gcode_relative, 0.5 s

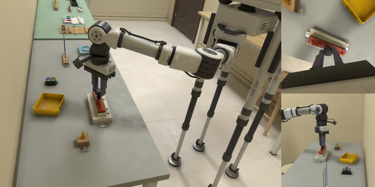R 830 -138 95, -1 0 -100, 24 -97 0, 28. Camera 1245 510 590, -59 -60 -54, -76 64 11

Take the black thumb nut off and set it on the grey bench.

G91 G1 X0.4 Y-0.2 Z0.7 A0.2 B-0.2 C57.9 S0.4
